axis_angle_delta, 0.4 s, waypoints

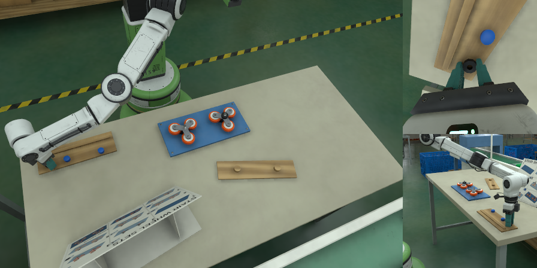R 583 -586 21, 0 0 -100, 80 60 0, 31. Base. Camera 1209 -295 1041, -45 27 -85, 39 92 8

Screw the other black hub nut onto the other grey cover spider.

position: 0.0 0.1 1.8; rotation: -0.04 -0.35 0.94 1.3; gripper: 0.0
base: 0.0 0.0 0.0
